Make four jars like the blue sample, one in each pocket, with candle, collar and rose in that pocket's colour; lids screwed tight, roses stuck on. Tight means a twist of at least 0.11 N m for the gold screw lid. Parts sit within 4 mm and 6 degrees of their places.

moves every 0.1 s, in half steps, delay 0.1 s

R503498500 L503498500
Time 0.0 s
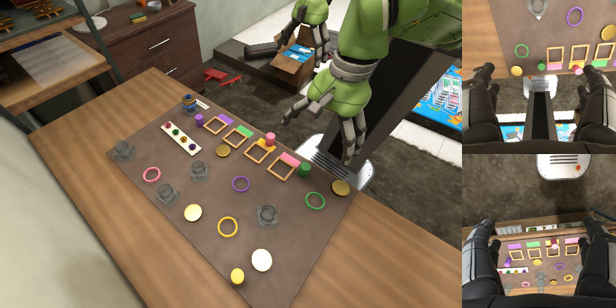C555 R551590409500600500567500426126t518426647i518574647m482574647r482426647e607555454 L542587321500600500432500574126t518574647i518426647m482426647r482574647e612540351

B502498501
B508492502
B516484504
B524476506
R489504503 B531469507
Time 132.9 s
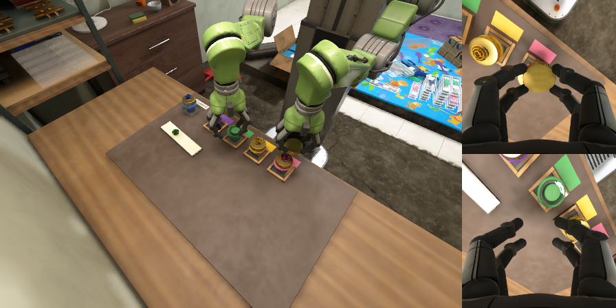C555 R488622358501600500599499517045t519470647i518530647m482530647r482470647e516572429 L536621345502600506599499490035t519526646i518475646m482476646r482525646e590583387

R396530535 L409494559504470499500
R397532534e459490502 L409500559504470499500
R397534534 L409506559504472499500
R399536535 L409516559504472499500
R401536535 L413524555504470499500
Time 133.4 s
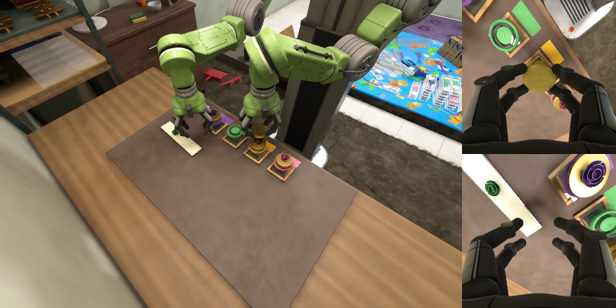C555 R457632368501600500599499517044t519470647i518530647m482530647r482470647e505571429 L509622361503600510598496519035t519526646i518475646m482476646r482525646e575583385

R414530531 L428532545503470500500
R432522523 L451534533503472500500
R465510513 L476524519503482500500
L494508506
L504500499500500503500
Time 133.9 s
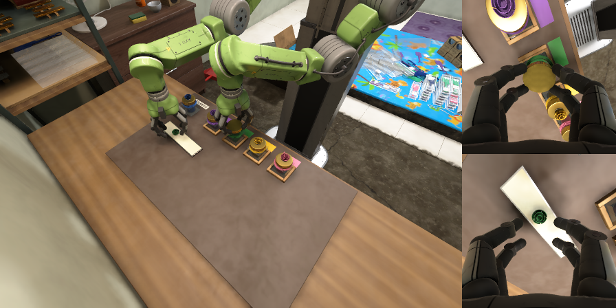C555 R442637373501600500599499517044t519470647i518530647m482530647r482470647e497569428 L497629369503599512593493537035t519526646i518475646m482476646r482525646e567583386

hold
hold
R500500500
hold
hold
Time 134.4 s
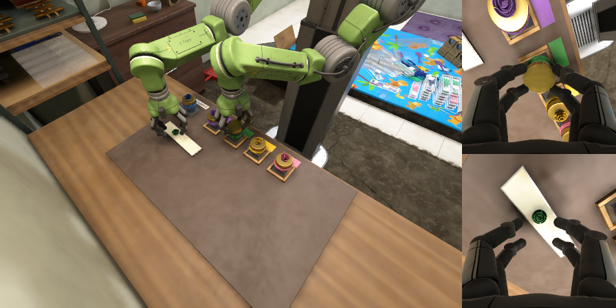C555 R443637373500600500599500517044t519470647i518530647m482530647r482470647e497569428 L497629369502599512593494537035t519526646i518475646m482476646r482525646e568583386

L504498499
Lt499490497i501516495m501514496r501484495
hold
hold
R504516501t500503500i500497500m500496500r500503500 L504506501
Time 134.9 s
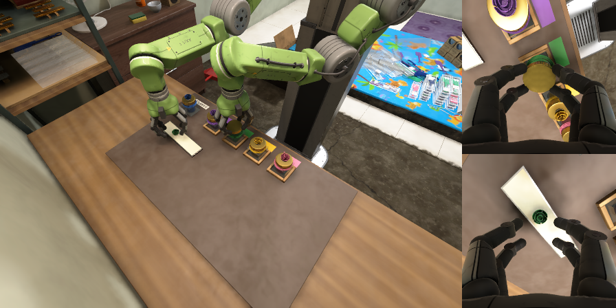C555 R443637373500600500599500517044t519470647i518530647m482530647r482470647e497569428 L497629368502599512593494537035t519526646i518475646m482476646r482525646e568583386

R504532501t500505500i500495500m500494500r500505500 L503512503
R504534501t500505500i500495500m500494500r500505500 L504510507
R503520500t500505500i500495500m500494500r500505500 L503504511
R503508500t500505500i500495500m500494500r500506500 L504502510493500501500
Rt500505500i500495500m500494500r500505500 L504502507487500502500
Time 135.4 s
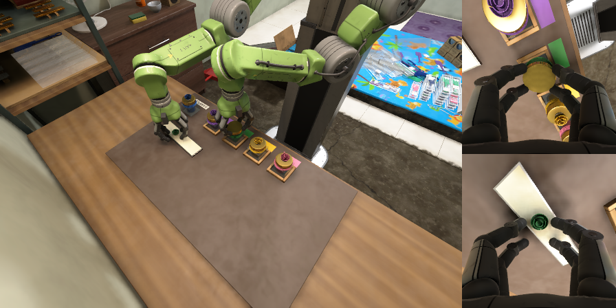C555 R443644373500600500599500517032t519476646i518524646m482522647r482476647e497571428 L498631370502599511593494537035t519526646i518475646m482476646r482525646e569584387

Rt500505500i500495500m500494500r500506500 L504502504484500502500
Rt500505500i500495500m500494499r500506500 L503504503484500502500
Rt500505500i500499500m500494499r500506500 L501506501490500502500
Rt500499500m500494500r500506500 L501506499496508501500
Rm500495500r500506500 L503504497500544500500
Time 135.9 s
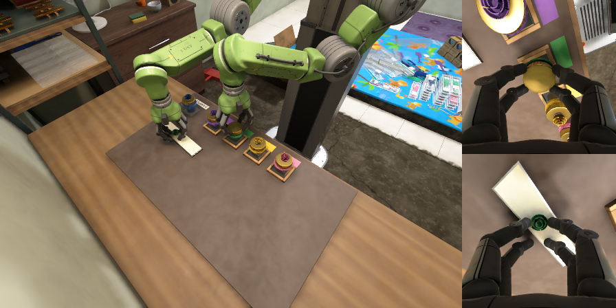C555 R443644373500600500599500517023t519482647i518521647m482513646r482485647e497571428 L498632370500600500593500537035t519526646i518475646m482476646r482525646e571585390

Ri500499500m500495500r500506500 L504504499500584500500
Rm500495500r500506500 L501504499500606500500
Rm500495500r500506500 L501504499500610500500
Rt500503499i500495498m500497498r500504498 L504504499500612500500i501515496m501514496r501484495
Rt500508497i500488496m500491495r500509495 L504504499499612499500
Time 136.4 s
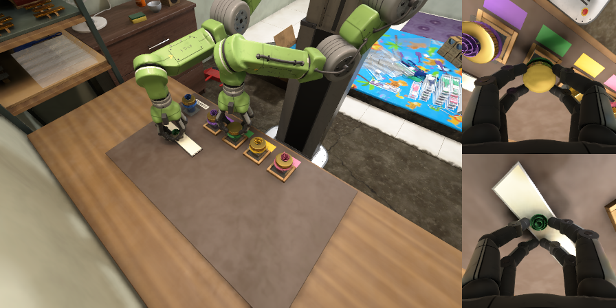C555 R443644373500600500599500517025t519480647i518521647m482507647r482493647e497570428 L498632370499600500592501460035t519526646i518475646m482476646r482525646e571585390

Rt500512496i500483494m500486492r500514492 L504504499499610499500
Rt500513496i500483494m500485493r500515492 L504504499500610500500
L504504499500612500500
L504504499500612500500
L504504499499610499500
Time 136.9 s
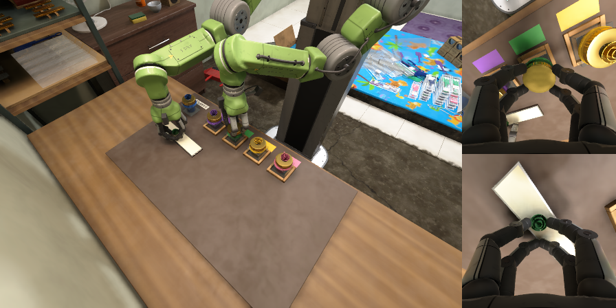C555 R443644373500600500599500517020t519482646i518518646m482505645r482494645e497571428 L498632370500600500506500400035t519525646i518475646m482476646r482525646e571584390

Ri500483494 L504504499499610499500
L504504499500612500500
L504504499500612500500
L503504497500612500500
L503504497500610500500
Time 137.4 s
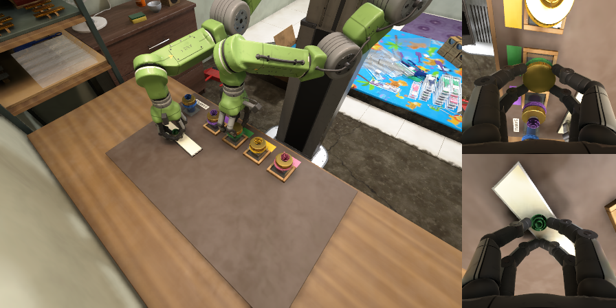C555 R443644373500600500599500517020t519482646i518518646m482505645r482494645e497571428 L498633370500600500419500441035t519525646i518475646m482476646r482525646e571583390

L503504497500610500500
L503504497500612500500
L503504500500612500500i501515496m501515496r501484496
L501504499501612501500i501515496m501515496r501484496
L501504499501610501500i501515496m501515496r501484496
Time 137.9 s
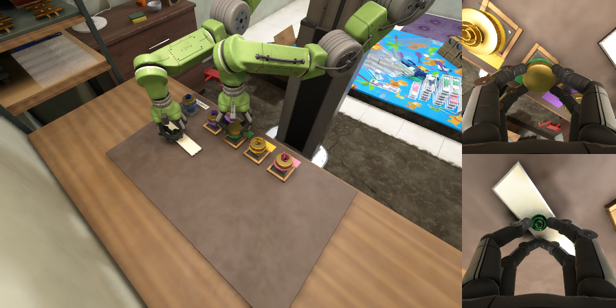C555 R443644373500600500599500517020t519482646i518518646m482505645r482494645e497570428 L498633370500600500407500536035t519525646i518475646m482476646r482525646e571581390

L504504499500610500500i501515496m501515495r501484495
L503504500500612500500i501515496m501515495r501484495
L501504499500612500500i501515496m501515495r501484495e499500499
L501504499501612501500i501515496m501515496r501484495
L503504500500604500500i501515496m501515496r501484495
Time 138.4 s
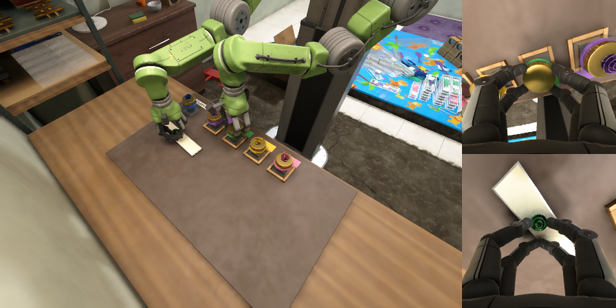C555 R443644373500600500599500517020t519482646i518518646m482505645r482494645e497571428 L498633370500600500479500598035t519525646i518475646m482476646r482525646e572580390

L503504500500566500500i501515496m501515496r501484495
L503504500501526499500i501515496m501515496r501484495
Li501515496m501515496r501484496
Li501515496m501515496r501484495
Li501515496m501515496r501484495
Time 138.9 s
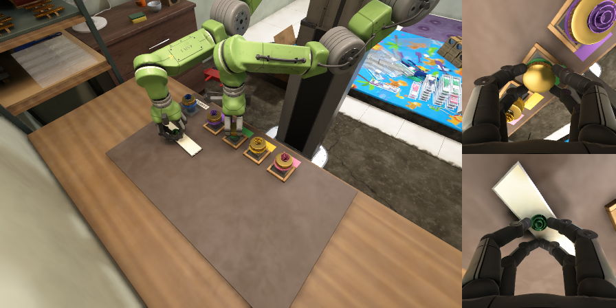C555 R443644373500600500599500517020t519482646i518518646m482505645r482494645e497571428 L498633370500600500508500600035t519525646i518475646m482476646r482525646e572580390

Li501515496m501515496r501484495
R503500500 Lt499490497i501515496m501515496r501484495
R504500499 Li501515496m501515496r501484495
Li501515496m501515495r501484495
R503498500 Li501515496m501515495r501484495
Li501515496m501515495r501484495
Li501515496m501515496r501484495
L503502500t500495498i501508498m501507498r501492498
L503498500t500499500i500501500m500501500r500499500
Lt500501500i500499500m500499500r500501500
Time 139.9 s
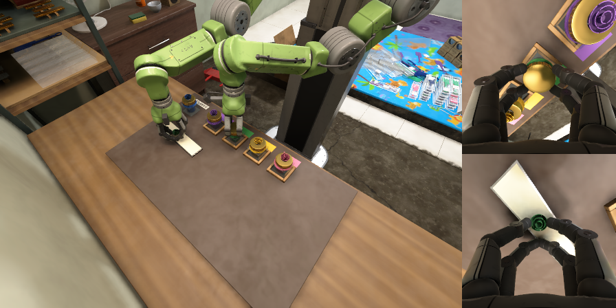C555 R443644373500600500599500517020t519482646i518518646m482505645r482494645e497571428 L498633370500600500508500600036t519526646i518474646m482475646r482526647e572580390

L503498500t500501500i500498500m500498500r500501500
Lt500502500i500498500m500498500r500502500
Lt500502500i500497500m500497500r500502500
L501498501500476500500t500505500i500495500m500494500r500506500
L501498501499432501500t500505500
L501498501499400501500t500503500
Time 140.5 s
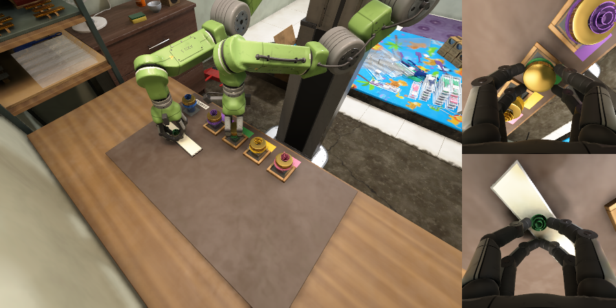C555 R443644373500600500599500517020t519482646i518518646m482505645r482494645e497571428 L498632370501600500496500600046t519531646i518469646m482470646r482531647e572580390

L503498500500390500500r500501500
L503498500500388500500m500499500
L503500500500386500500
L501500501500386500500
L500498500500386500500
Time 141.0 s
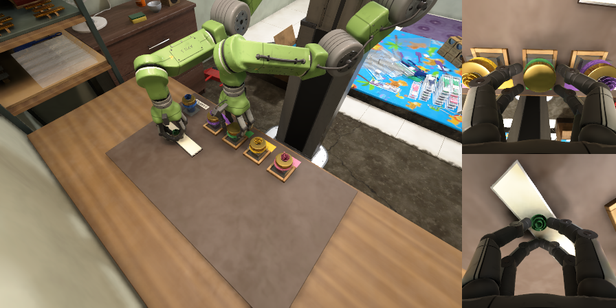C555 R443644373500600500599500517020t519482646i518518646m482505645r482494645e497571428 L498633370500600500413500550050t519533646i518468646m482467646r482533647e572582390

L501498501500388500500
L503500500500388500500
L503498500499386501500
L503498500499386499500
L503498500500388500500
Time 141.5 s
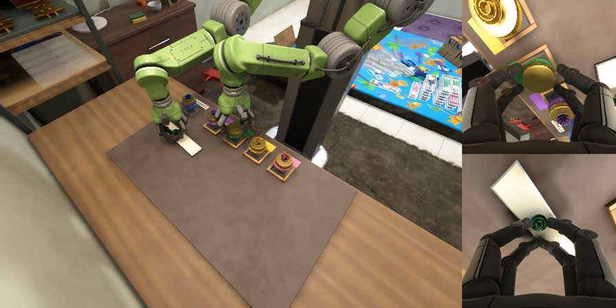C555 R443644373500600500599500517020t519482646i518518646m482505645r482494645e497571428 L498632370500600500413500451050t519533646i518468646m482467646r482533647e571583390

L501498501500388500500
L501500501500386500500
L501500501500386500500
L503498500500388500500
L503498500500388500500
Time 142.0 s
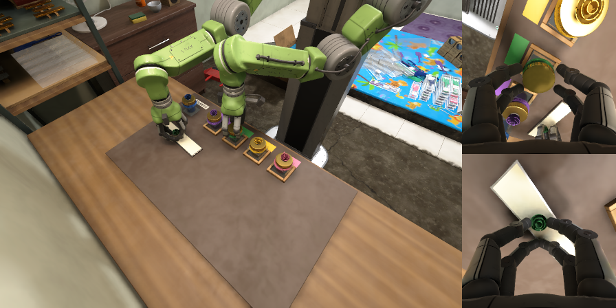C555 R443644373500600500599500517020t519482646i518518646m482505645r482494645e497571428 L498633370500600500497500400050t519533646i518468646m482467646r482533647e571584390

L503500500500388500500
L501498501500386500500
L503498500500386500500
L503498500500386500500
L503500500500388500500
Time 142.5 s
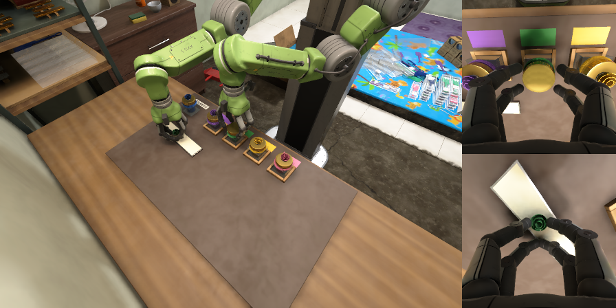C555 R443644373500600500599500517020t519482646i518518646m482505645r482494645e497571428 L498632370500600500584500446050t519533646i518468646m482467646r482533647e571585390

L501498501500388500500
L501498501500386500500
L503498500500386500500
L503500500500412500500
L503498500500456500500
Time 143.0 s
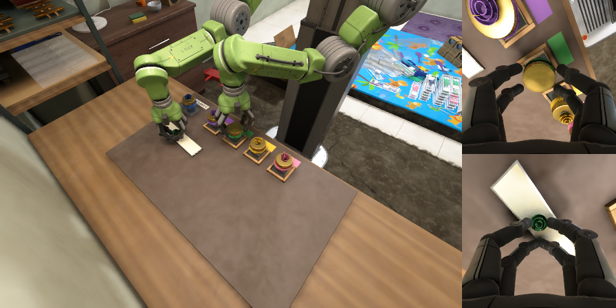C555 R443644373500600500599500517020t519482646i518518646m482505645r482494645e497571428 L498633370500600500591499542050t519533646i518468646m482467646r482533647e571586390

hold
hold
Rt500512495i500484495
hold
hold
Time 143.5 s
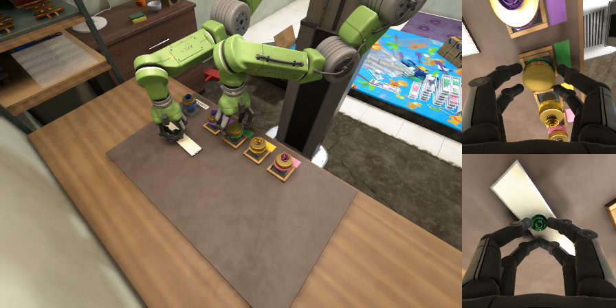C555 R443644373500600500599500517020t519483646i518519647m482505645r482494645e497571428 L498632370501600500586499552050t519533646i518468646m482467646r482533647e571586389

L503498503
hold
hold
hold
L503500500t500496500i500504500m500505500r500495500
hold
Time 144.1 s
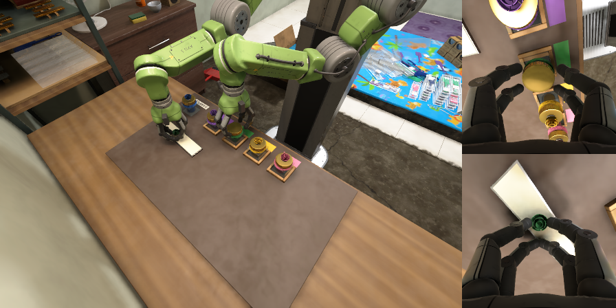C555 R443644373500600500599500517020t519483646i518519647m482505645r482494645e497571428 L498633370501600500586499552046t519531646i518469646m482469646r482531647e571586390

Lt500496500i500504500m500505500r500495500
L501500501t500496500i500504500m500505500r500495500
Lt500496500i500504500m500505500r500495500
Lt500496500i500499500m500499500r500495500
Lt500501500i500501500m500501500r500499500
L503498500499506501500t500493498i500512497m500513496r500488496
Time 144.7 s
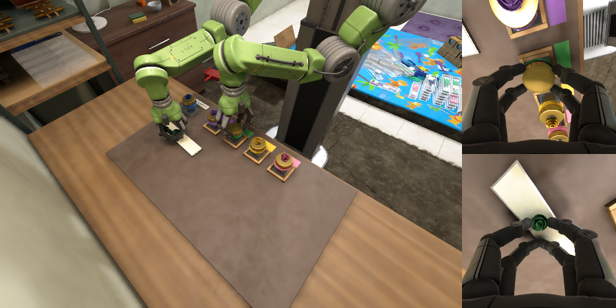C555 R443644373500600500599500517020t519483646i518519647m482505645r482494645e497571428 L498633370501600500586499552039t519526646i518471646m482472647r482526647e571586390

Ri500482494 L503500500499544501500t500486496i500524493m500525492r500478492
L503500500500588500500t500480493i500530489m500530488r500470487
L501498501500610500500m500528489
L501498501500612500500t499481493i500527489
L503498500500612500500
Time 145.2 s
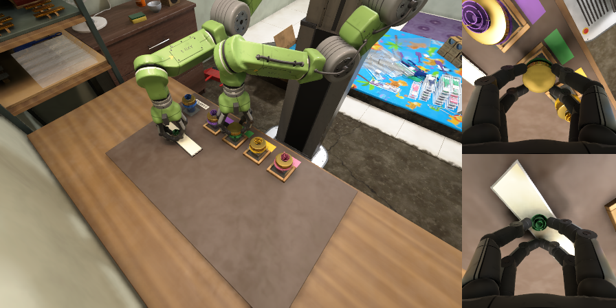C555 R443644373500600500599500517020t519483646i518519647m482505645r482494645e497571428 L498633370500600500598500482033t520524646i518475646m482476646r482524646e571585390

L503498500500614500500
L503498500500614500500
L503498500500614500500
L503498500500614500500
L503500500500614500500
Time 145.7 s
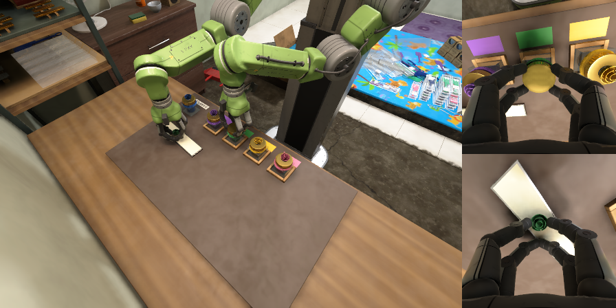C555 R443644373500600500599500517020t519483646i518519647m482505645r482494645e497571428 L498633370500600500535500406033t520524646i518475646m482476646r482524646e571584390

L503500500500612500500
L503498500500612500500
L504498501500612500500
L504500501500614500500
L503500500500614500500
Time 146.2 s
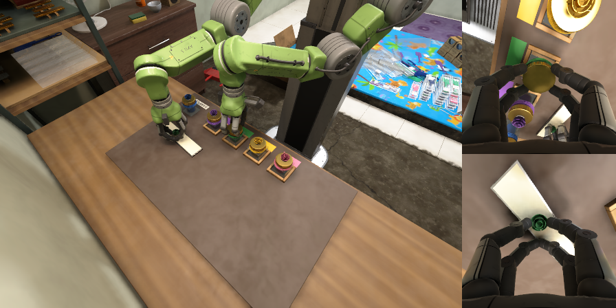C555 R443644373500600500599500517020t519483646i518519647m482505645r482494645e497571428 L498633370500600500447501415033t519524646i518475646m482476646r482524646e571583390

L503498500500614500500
L503498500501614501500
L503500500501612501500
L503500500499612501500
L503498500499614501500
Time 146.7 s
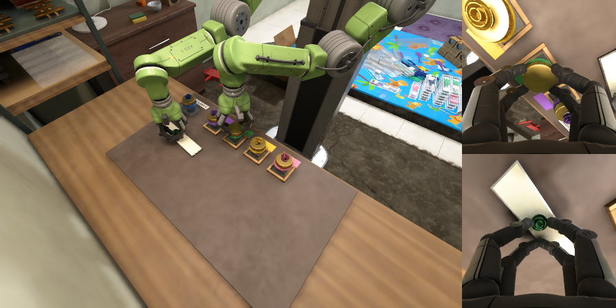C555 R443644373500600500599500517020t519483646i518519647m482505645r482494645e497571428 L498633370500600500400500502033t519524646i518475646m482476646r482524646e572581390

L503498500500614500500m501527489r501472489
L503500500500614500500t499484495i501523492m501523492r501475491
L503500500501614501500t499487495i501520493m501520493r501478492
L501498499501614501500t498485495i501524492m501522492r501475491
L501500499500616500500t497483494i501527490m501525490r501472489
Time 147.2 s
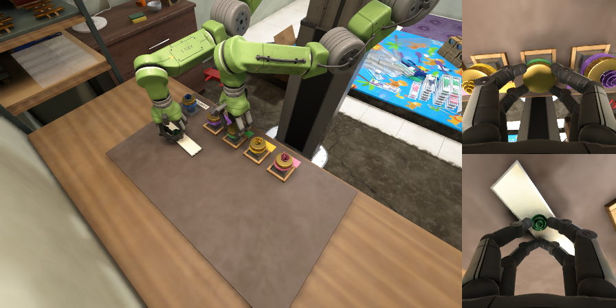C555 R443644373500600500599500517020t519483646i518519647m482505645r482494645e497571428 L498633370500600500449500586033t521524646i518475646m482477646r482524646e572579390

L500500500500608500500t497481493i501528489m501526490r501471489
L501500501500570500500t498482493i501528489m501526490r501470488
L504502501500530500500i501526490m501528489r501470488
Li501526489m501527489r501469487
Li501527489m501527489r501469487e493516499
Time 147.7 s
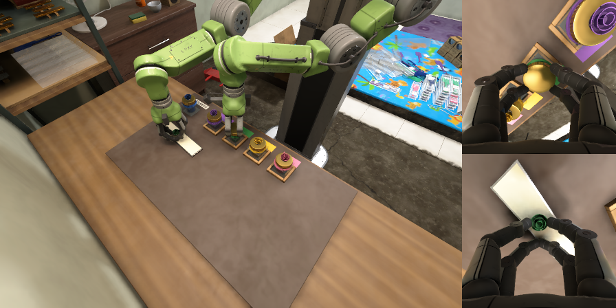C555 R443644373500600500599500517020t519483646i518519647m482505645r482494645e497571428 L498633370500600500507500600031t521523646i518476646m482477646r482525646e572578390

Rt500510496i500482493 Li501527489m501527489r501469487e493516499
Li501527489m501527489r501469487e493514499
Li502527489m502527489r502469487e494510497
Li502527489m502527489r502469487e494508497
Li502527489m502527489r502469487e494508497
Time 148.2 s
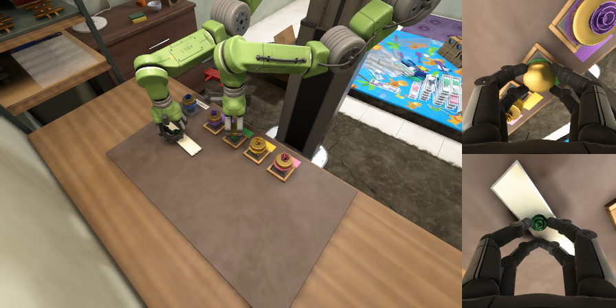C555 R443644373500600500599500517020t519483646i518518647m482505645r482494645e497571428 L498633370500600500506500600031t521523646i518476646m482477646r482525646e572579390

L503498500500500500500t498487496i501521493m501520493r501476492
L503498500500502500500t499496499i501507498m501507498r501492498
L501496501500508500500t500501500i500499500m500499500r500501500
Lt500501500i500499500m500499500r500501500
R504496501 Lt500501500i500499500m500499500r500501500
R514484500 Lt500502500i500499500m500499500r500501500
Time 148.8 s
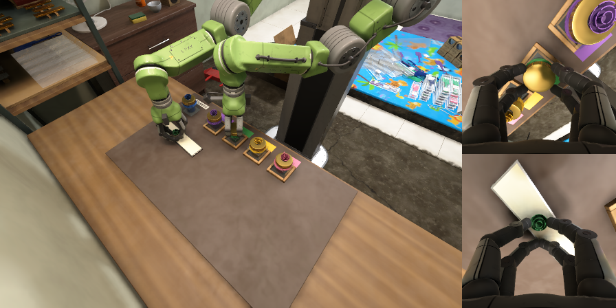C555 R443644373500600500599500517020t519483646i518518647m482505645r482494645e497571428 L498633370500600500508500600036t521525646i518473646m482474646r482527647e572579390

R524470498 L503494500500500500500t499506500i500495500m500494500r500505500
R544466495 L504470496500492500500t498508500i500493500m500492500r500506500
R562470494 L510444487500484500500t498506500i500495500
R575472492 L524434464500474500500t498502500i500498500m500497500r500502499
R579472491 L536438437500468500500r500500499
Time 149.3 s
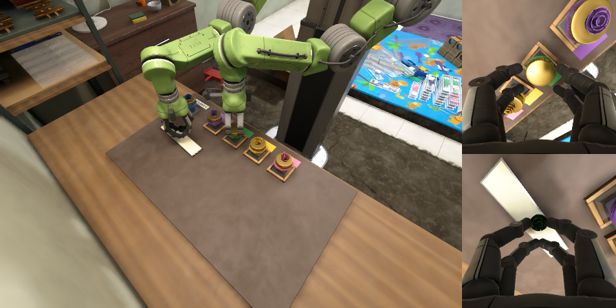C555 R453637372500600500599500517020t519483646i518518647m482505645r482494645e505574431 L499625368500600500500500600050t519533646i518467646m482467646r482533647e572576389

R579474491 L547456415500466500500r500499500
R578476489 L554474405500468500500r500500501
R576478491 L555488400499466499500
R576478491 L555496400499466499500
R578480492 L555504400499466499500
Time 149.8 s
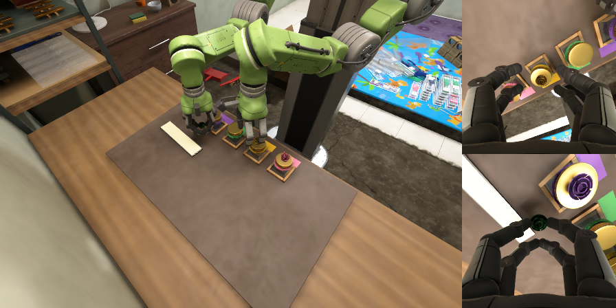C555 R476630369500600500599500517020t519483646i518518647m482505645r482494645e515576435 L513617342500600500467500594050t518533646i518467646m482467646r482533647e577574381

R578480492 L555510400499468499500
R578484492 L555512400500468500500
R576488491 L554516405500466500500
R566494492 L547516417497466500500
R552502495 L535514436497468500500
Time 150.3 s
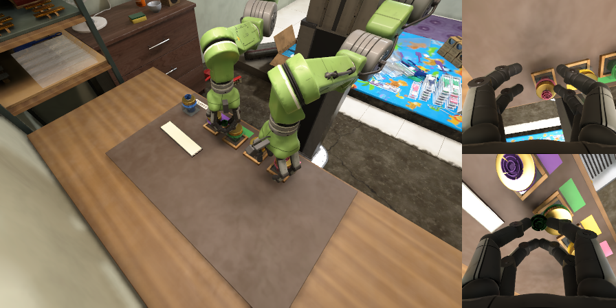C555 R495627366500600500599500517020t519483646i518518647m482505645r482494645e522577438 L527621316500600501440499580050t518533646i518467646m482467646r482533647e579574371

R530502498 L521506464499480499500
L507500490
hold
R500500503
hold
